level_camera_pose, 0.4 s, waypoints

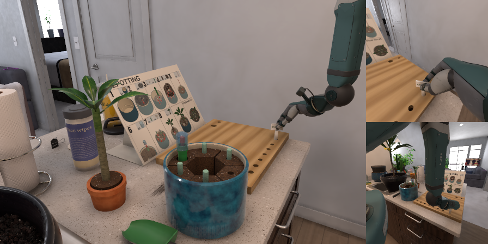R 338 368 895, -61 79 12, 19 -1 98, 0, tips 15 41 124, 16 55 125, 7 44 66. Base. Camera 1358, -1 36 93, 100 3 0
R584592474439579512519499598000t500500500i500500500m500500500 B500500500

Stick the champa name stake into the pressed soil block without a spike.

R581584472441580511518499598000t501506498i501495498
